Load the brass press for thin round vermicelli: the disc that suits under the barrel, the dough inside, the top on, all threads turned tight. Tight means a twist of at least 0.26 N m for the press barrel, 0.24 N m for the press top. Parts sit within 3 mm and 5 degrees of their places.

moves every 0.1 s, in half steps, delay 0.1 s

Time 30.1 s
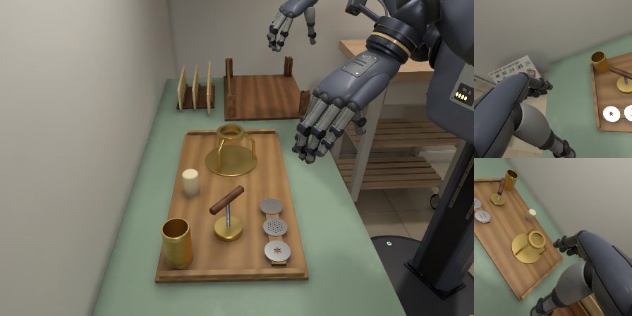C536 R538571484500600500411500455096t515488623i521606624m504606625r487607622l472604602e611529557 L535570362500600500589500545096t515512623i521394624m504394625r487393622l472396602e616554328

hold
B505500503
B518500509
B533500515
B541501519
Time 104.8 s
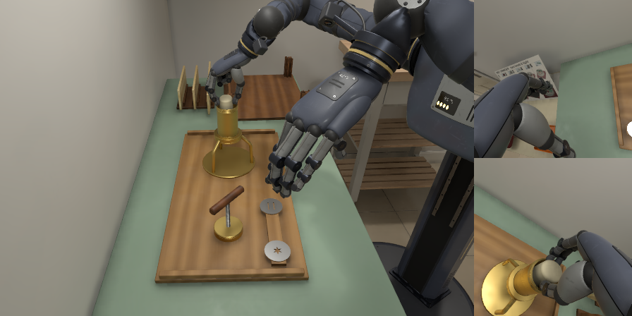C536 R491601459500600500400500506031t515525624i524570625m507570625r490543556l478542551e547556533 L523570345500600500586500551096t515512623i521394624m504394625r487393622l472396602e607553316

Rt500497500i500504500m500503500
R502500500t500494500i500506500m500506500r500499501l500499501
Rr500499502l501497503
Rt500496500r500498506l501498505
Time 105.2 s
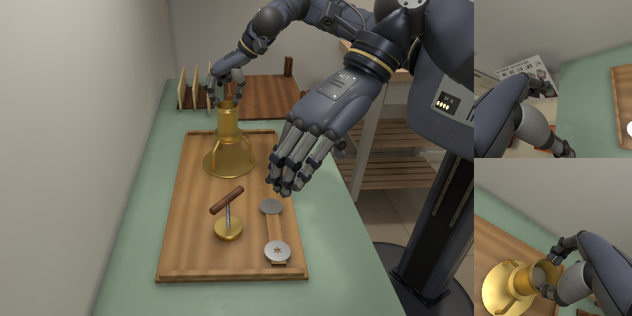C536 R491600459500600500400500506039t515521624i524575626m507574625r490543556l478542551e547556533 L523570345500600500586500551096t515512623i521394624m504394625r487393622l472396602e607553316

R500500500r500499504l500499503
Rt500498500r500499507l500501504
Rl500500503
Rr500499503
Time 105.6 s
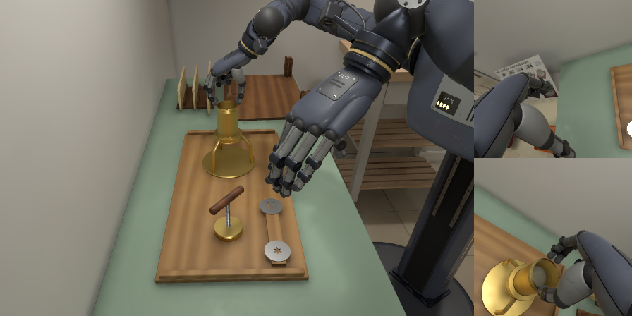C536 R491601459500600500400500506046t515517624i524578626m507578625r490541562l478540556e547556533 L523570345500600500586500551096t515512623i521394624m504394625r487393622l472396602e607553316

Rr500500501l500500501
Rr500500501l500500501
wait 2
R500496490500504500500
R500494474500510500500l501499501e482468476
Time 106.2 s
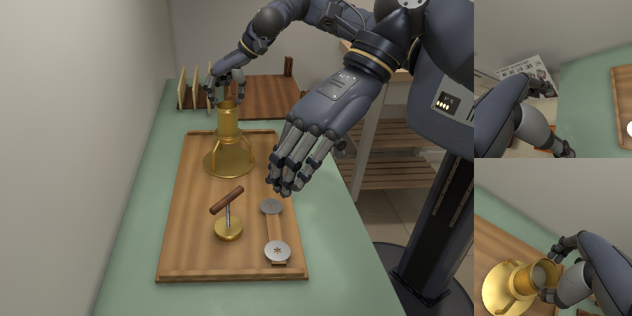C536 R491601459500600500400500506046t515516624i524578626m507578625r490540566l478540559e547556533 L523570345500600500586500551096t515512623i521394624m504394625r487393622l472396602e607553316

R500500447500516500500
R500508423500520500500t500504500i500495500m500496500
R501518405500524500500t500505500m500495500
R502522394500528500500i500494500m500495500
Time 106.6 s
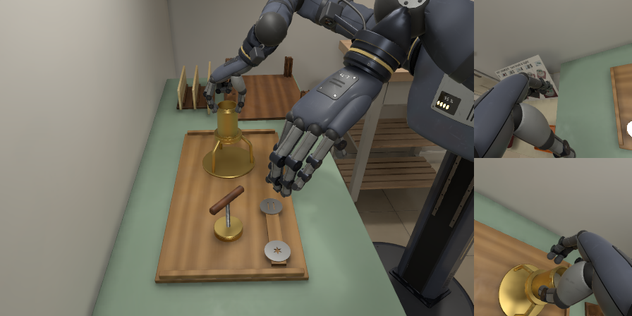C536 R491601446500600500402500519042t515518624i524575626m507575625r490540566l479539560e540547522 L524570345500600500586500551096t515512623i521394624m504394625r487393622l472396602e607553316

R502524392500528500500t500504500i500496500m500496500e448468370
R502524392498526500500t500503500e459476369
R502524394498526500500t500503500i500498500r500500499e469488367
R502526394500526500500t500501500i500499500r499500500
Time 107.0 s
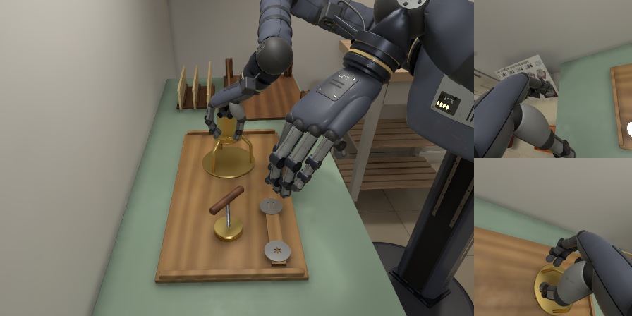C536 R492607422500600500408500539033t515523624i524570626m507571625r490540566l479539560e529540494 L523570345500600500586500551096t515512623i521394624m504394625r487393622l472396602e607553316

R502526394500526500500t500502500i500498500m500498500r500500499
R502526396498526500500t499500500i500501500m500499500r500500501
R502526411498524500500i500501500
R501524431500520502500e510518409
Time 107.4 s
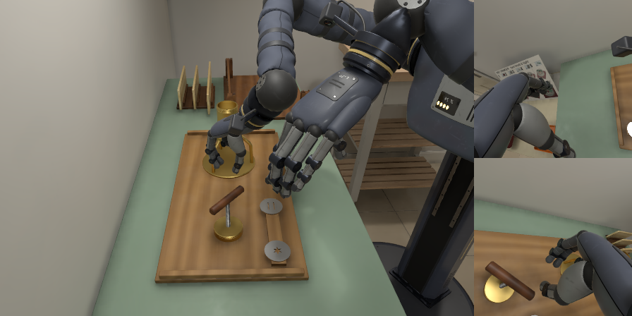C536 R492613399501600500418500557030t515524624i524569626m507569625r490540566l479539560e526543465 L523570345500600500586500551096t515512623i521394624m504394625r487393622l472396602e607553316

R501522455500514502500e509518438
R500518476500508500500r500500499e505516467
R499512492498504500500t501500500
hold
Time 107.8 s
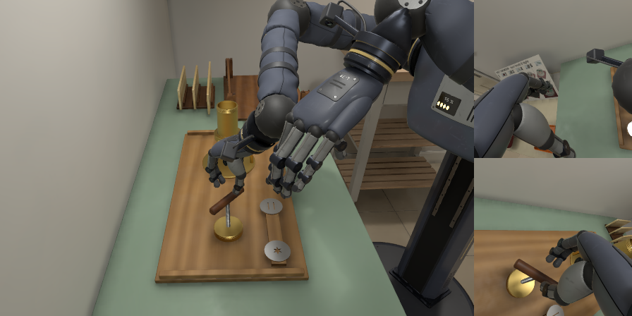C536 R493617390500600500424500565031t514524624i524570626m507569625r490540566l479539560e527547450 L523570345500600500586500551096t515512623i521394624m504394625r487393622l472396602e607553316

R500500500500500500500
hold
hold
R500504502
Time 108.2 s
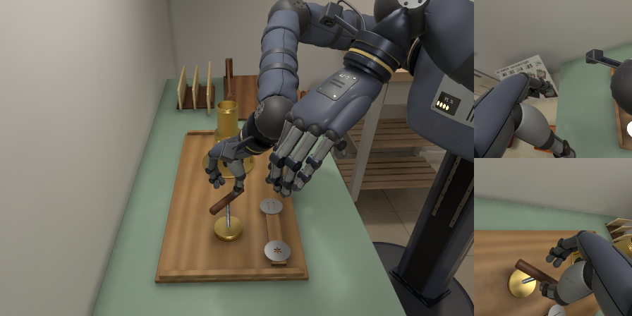C536 R493617390500600500424500565031t515524624i524570626m507569625r490540566l479539560e528548449 L523570345500600500586500551096t515512623i521394624m504394625r487393622l472396602e607553316

R498512502
R498522502
R500530500
R500536500
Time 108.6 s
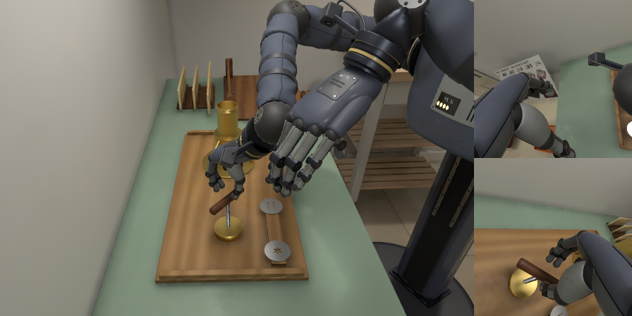C536 R492621390500600500424500565031t515524624i524570626m507569625r490540566l479539560e527549449 L523570345500600500586500551096t515512623i521394624m504394625r487393622l472396602e607553316

R500534500t500504500i500495500m500496500
R500524500i500494500m500495500
R500516500t500504500i500494500m500495500
Rt500504500i500494500m500495500
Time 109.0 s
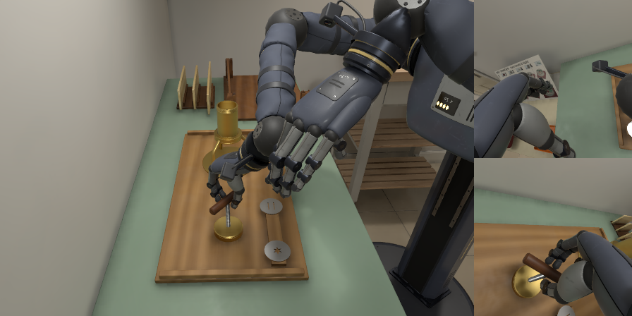C536 R492627390500600500424500565023t515527624i524565626m507565625r490540566l479539560e527553448 L523570345500600500586500551096t515512623i521394624m504394625r487393622l472396602e607553316

Ri500494500m500495500
Rt499504500i500494500m500495500
Rt499504500i500495500m500495500
Rt500504500m500496500
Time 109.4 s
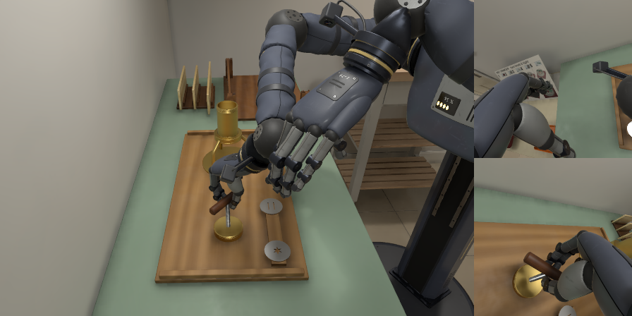C536 R492628390500600500424500565013t515531624i524558626m507559625r490540566l479539560e527554448 L523570345500600500586500551096t515512623i521394624m504394625r487393622l472396602e607553316

Rt500499500m500499500
R502494502t501504499i499496499m499498499l500500499
R501484506500496500500t501510497i499494498m499496498r500500497l500500498
R500466514500490500500t501514496i499493497m499495497l501500497
R501442522500484500500t501513496r500500497e500454540
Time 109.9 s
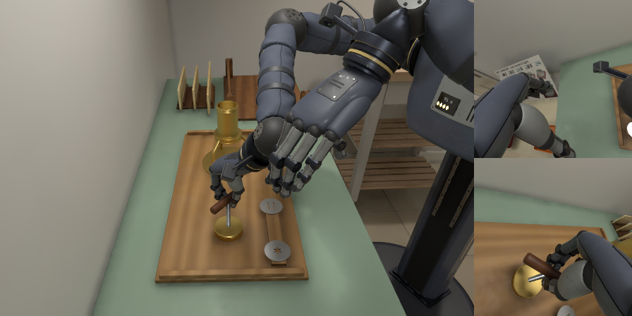C536 R492627391500600500423500564010t515532624i524556626m506557625r490540565l479539559e526553449 L523570345500600500586500551096t515512623i521394624m504394625r487393622l472396602e607553316

R501420530500478500500t501513496i498493497m500494497r500500497l501501497
R502408536500474500500r500500497
R501404544500472500500r500500497l500500498
R500406553500470500500r500500497l500500498e511452585
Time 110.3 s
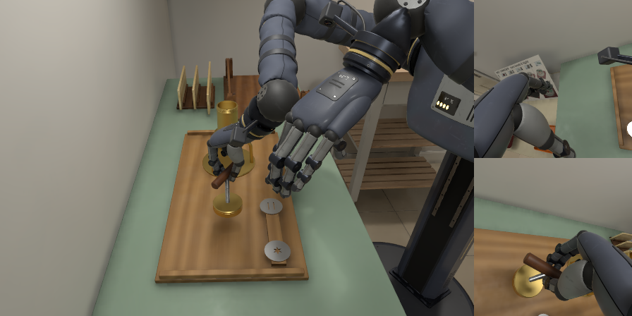C536 R492612397500600500414500551008t515534624i524556625m506557625r490540561l479540555e526543461 L523570345500600500586500551096t515512623i521394624m504394625r487393622l472396602e607553316

R499414561500470500500e516458593
R500422569500470500500r500501498l500501498e520470600
R502432579500470500500e521486610
R502444589500470500500e526500615
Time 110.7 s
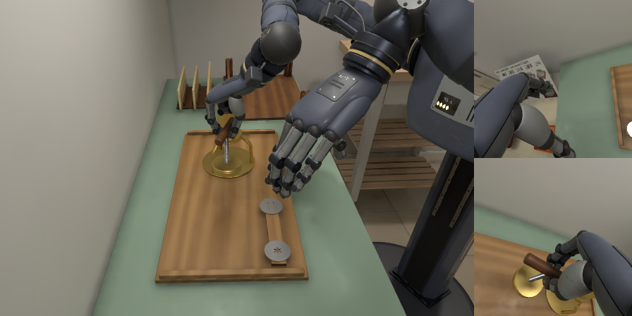C536 R492593410500600500405500530008t514534624i523556625m506557625r490540558l479540553e529534482 L523570345500600500586500551096t515512623i521394624m504394625r487393622l472396602e607553316

R501454595500472500500r499501499l500501499e532512616
R501458597500472498500e537522612
R501458595502472498500
R501458595502472500500r500501499
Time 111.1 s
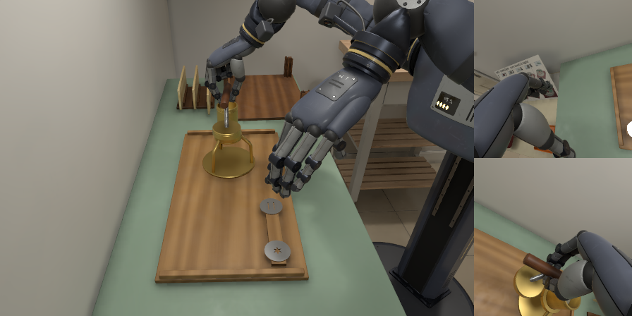C536 R492582431500600499400500508007t514534624i523556625m506557625r490541557l478541551e536536508 L523570345500600500586500551096t515512623i521394624m504394625r487393622l472396602e607553316

R502460591500472500500
R501468585500472500500
R501482573502474500500
R500500555502478500500
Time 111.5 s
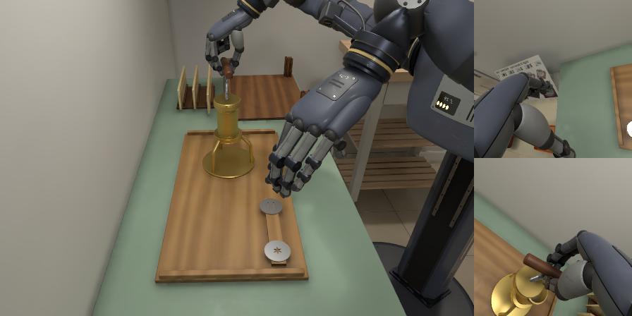C536 R492575451500600500401500486007t514534624i523556625m506557625r490542556l478541551e545547527 L523570345500600500586500551096t515512623i521394624m504394625r487393622l472396602e607553316

R501514532500482500500
R500520514500486500500
R501514504
R502506500
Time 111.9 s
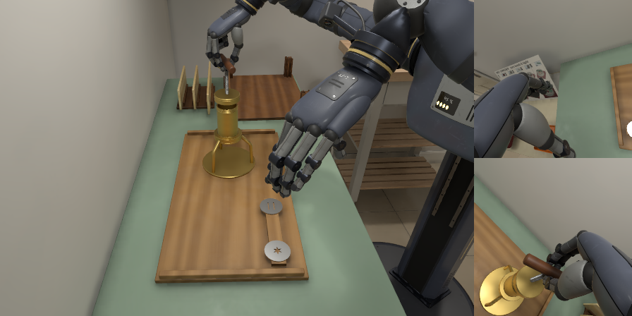C536 R491577459500600500404500472007t514534624i523555625m506557625r490542556l478541551e550554534 L523570345500600500586500551096t515512623i521394624m504394625r487393622l472396602e607553316

R502498500500500500500
hold
hold
hold
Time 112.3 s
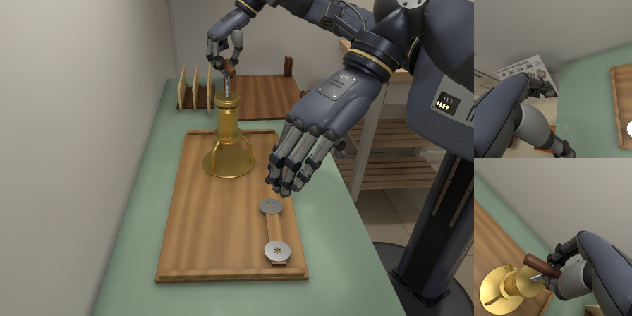C536 R492578459500600500404500471007t514534624i523555625m506557625r490542556l478541551e550555535 L523570345500600500586500551096t515512623i521394624m504394625r487393622l472396602e607553316

hold
hold
hold
R501502496
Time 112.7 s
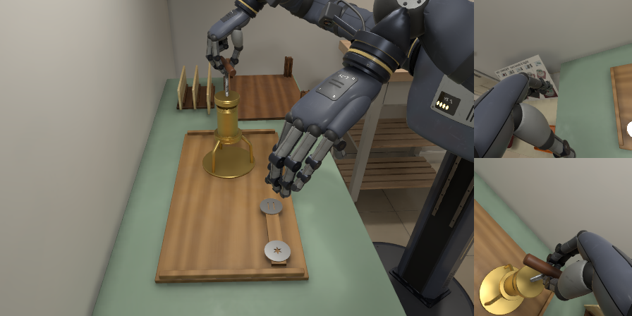C536 R491578459500600500404500471007t514534624i523555625m506557625r490542556l478541551e550555535 L523570345500600500586500551096t515512623i521394624m504394625r487393622l472396602e607553316

R501508494
R501510494
R502510498
R502508500
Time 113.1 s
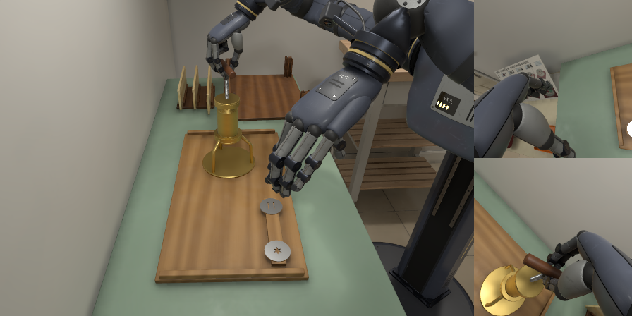C536 R491580458500600500404500472007t514534624i523555625m506557625r490542556l478541551e550555535 L523570345500600500586500551096t515512623i521394624m504394625r487393622l472396602e607553316

R502506502
hold
hold
hold
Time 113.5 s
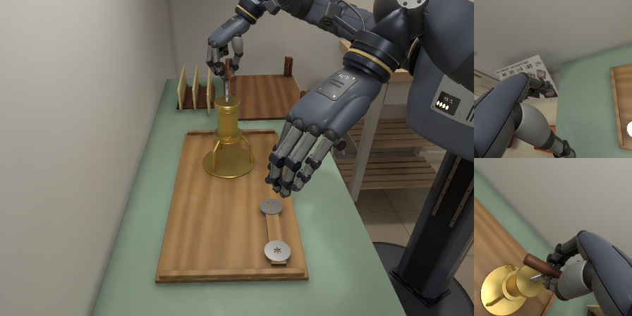C536 R492582459500600500404500472007t514534624i523555625m506557625r490542556l478541551e550556535 L523570345500600500586500551096t515512623i521394624m504394625r487393622l472396602e607553316

R500498500500498500500t502506498i500496499m500497499
Rt501500500i500499500m500499500
Rt500499500i500501500m500501500
R504496497t500497500i499503500m500503500
Rt500497500i500504500m500504500
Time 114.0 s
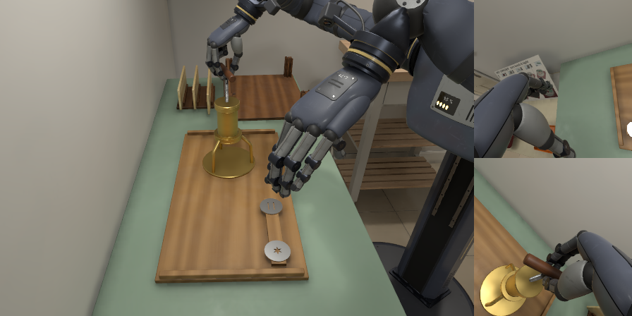C536 R491582459500600500404500471010t514532624i524557626m507558625r490542556l478541551e550556535 L523570345500600500586500551096t515512623i521394624m504394625r487393622l472396602e607553316

R502496498t500493500i500510499m500508499r500499502l500499502
R502488502t501495500i500509499m500508499r500497503l501497503
R503476504t501504500i500499500m500499500r500498509l501498508
R513462504t501511498i500492499m500493499r500500507l501499506
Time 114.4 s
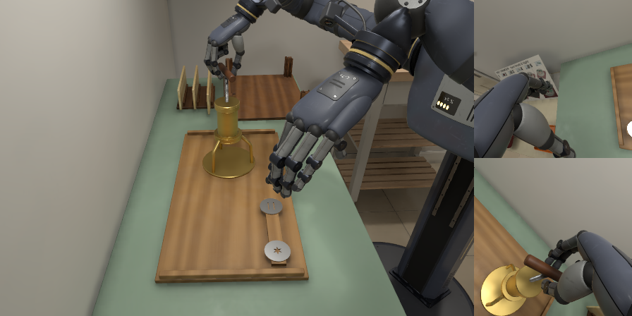C536 R492580459500600500404500471025t514526624i524566625m507566625r490541558l478540553e550556535 L523570345500600500586500551096t515512623i521394624m504394625r487393622l472396602e607553316

R527456504t500503500i500499500m500498500r500501505l500500504e507486503
R547476505t500504499i500498499m500499499
R559502505t502515495i499493498m499494497r500500499l500501499
R542530500t501500500i499500500m499500500r500500501l500500501
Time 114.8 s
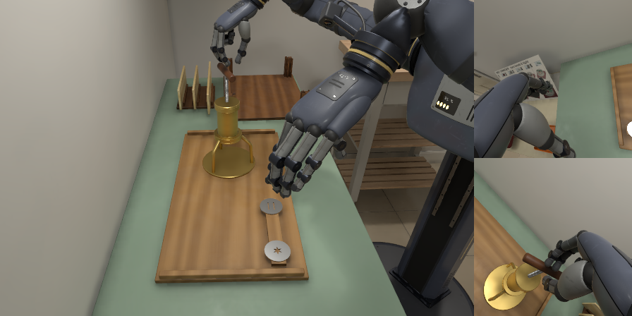C536 R497573459500600500404500471014t515533623i524562625m507562624r490540565l479539559e551554536 L523570345500600500586500551096t515512623i521394624m504394625r487393622l472396602e607553316

R515544490t501509497i499496499m500495499r500500499l500500499
R495532470500498500500t499491504i501503502m500502503r500500501l500500501
R485510454500496500500t500503500i500498500m500499500r500500499l501500499
R468500448500494500500t499493502i501503501m500503502r500500501l501500501
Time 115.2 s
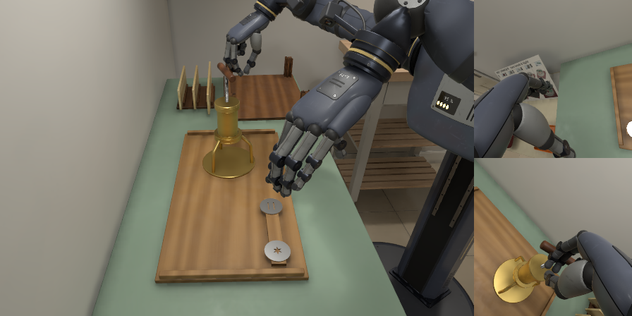C536 R503580457500600500405500470002t516541622i523558624m506557623r490540565l478539559e552557537 L523570345500600500586500551096t515512623i521394624m504394625r487393622l472396602e607553316

R449502455500494500500t499495501m501507503
R434504476500494500500m501508504l500500501e477474469
R429504499500492500500m501507503e487484482
R437500524498492500500m500505501
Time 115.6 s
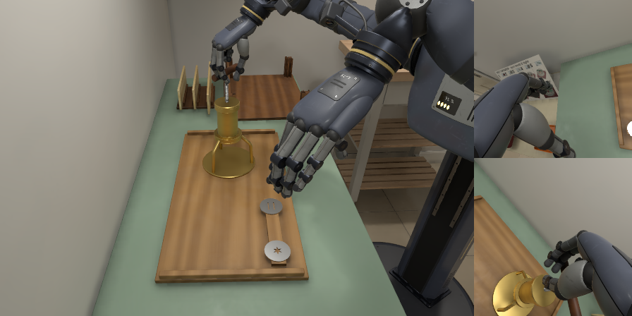C536 R493580448500600500406500466011t515534624i524561625m506559625r490540566l479539560e546550529 L524570344500600500586500551096t515512623i521394624m504394625r487393622l472396602e607553316

R450498544498492500500m500502500
R468498557500494502500m500499499
R486500567500494502500m500497499
R509500569500492500500
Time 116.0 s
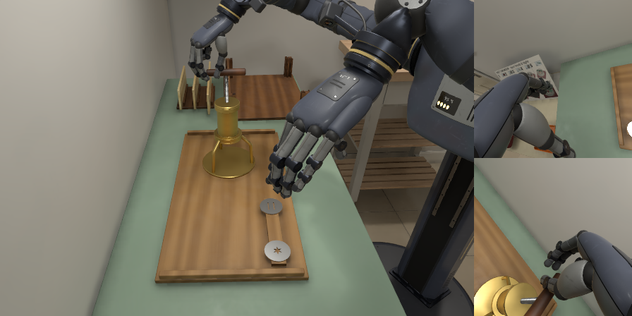C536 R482580455500600500408500461014t518533624i524561625m507564626r490540566l479539560e546552531 L524570345500600500586500551096t515512623i521394624m504394625r487393622l472396602e607553316

R530502564500492500500t496498500
R550502547500494500500t497497501
R563500527500494500500
R567498502500492500500t499496501
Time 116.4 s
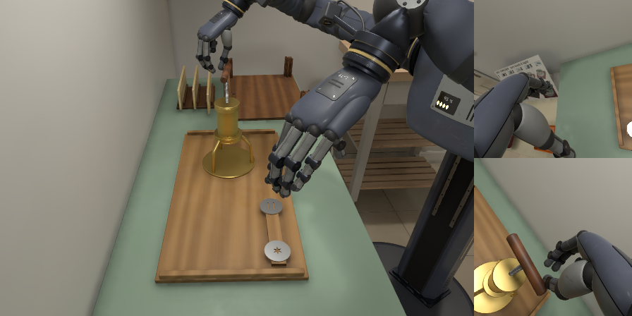C536 R487581469500600500410500456011t514535624i524561625m507561625r490540566l479539560e554561539 L523570345500600500586500551096t515512623i521394624m504394625r487393622l472396602e607553316

R564500482500492500500
R552500460502492498500t502499500
R540500443502492498500t502501500
R518500432500492500500
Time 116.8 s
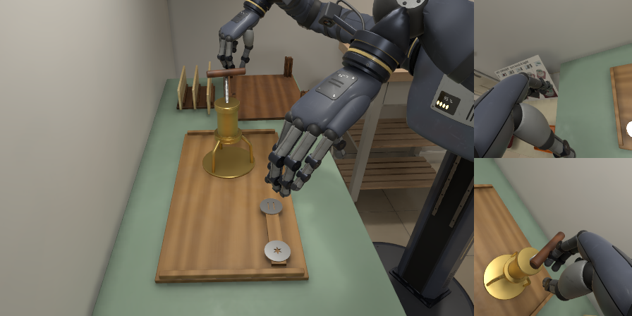C536 R500581466500600500413500451015t513531625i524561625m507561625r490540566l479539560e558565542 L523570345500600500586500551096t515512623i521394624m504394625r487393622l472396602e607553316

R495502430500492500500
R470502436500492498500e464450465
R449504447500494498500m500505502e468450464
R439502469500494500500m500505502e473468470
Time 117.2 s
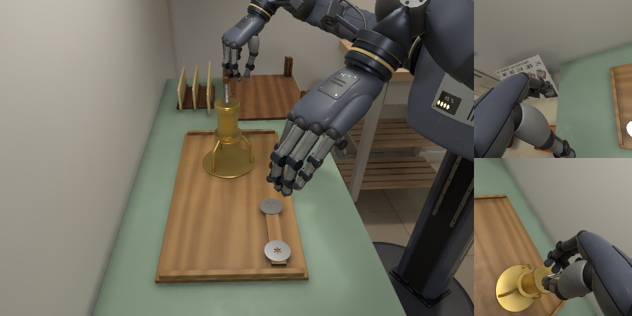C536 R500581452500600500416500446012t515532625i524561625m506558624r490540566l479539560e551557536 L524570345500600500586500551096t515512623i521394624m504394625r487393622l472396602e607553316

R434502494500492500500m500504501e481486479
R436500520498492500500
R445500537498494500500
R462500552498494502500
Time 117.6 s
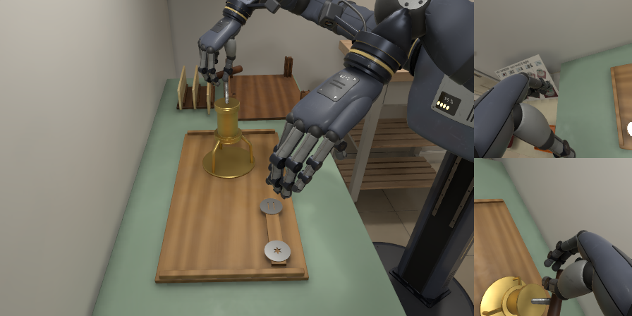C536 R486581450501600500419501441015t515532625i524561625m506563626r490540566l479539560e546552530 L524570344500600500586500551096t515512623i521394624m504394625r487393622l472396602e607553316

R480500566500494502500m500498499
R503502570500492500500
R524502565500492500500t496498500m500498500
R546500550500494500500
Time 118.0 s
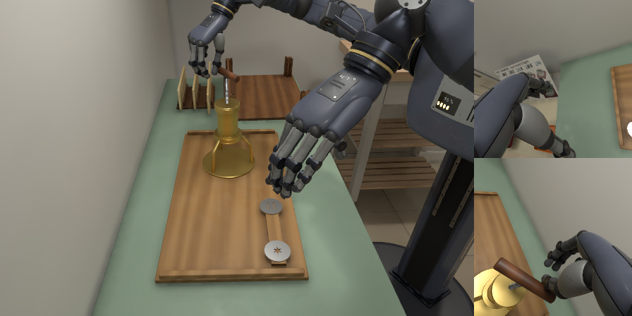C536 R481581462500600500422500437012t516535624i524561625m506562625r490540566l479539560e550557535 L523570345500600500586500551096t515512623i521394624m504394625r487393622l472396602e607553316

R559498531500494500500t498497500
R566500508502492500500
R565500488502492500500t501498501
R553500476500494500500
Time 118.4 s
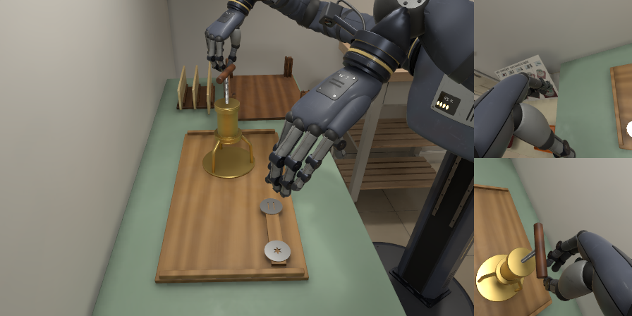C536 R493581470500600500425500433014t513532624i524562625m506561626r490540566l479539560e557565542 L523570345500600500586500551096t515512623i521394624m504394625r487393622l472396602e607553316

R536498472500496498500t502501500i500499500
R517484481500496498500
R501470492500494500500t501497500i500505501m500504500
R478464487500480500500t500488500i500514500m500512500
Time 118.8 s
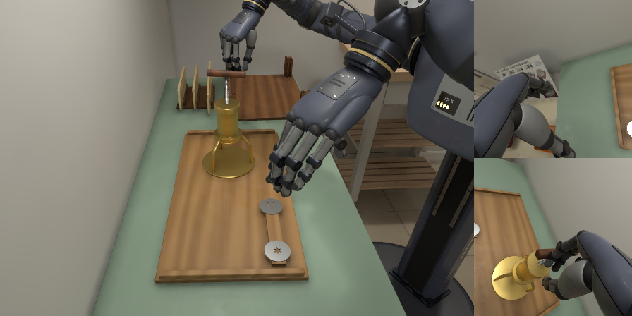C536 R501580466500600500428500431013t515533624i524560625m506561626r490540566l479539560e558566542 L524570345500600500586500551096t515512623i521394624m504394625r487393622l472396602e607553316

R462470476500464498500t500487500i500514500m500513500
R459494468500462500500i500509500e469460472
R467520471500468500500
R481530485500482500500
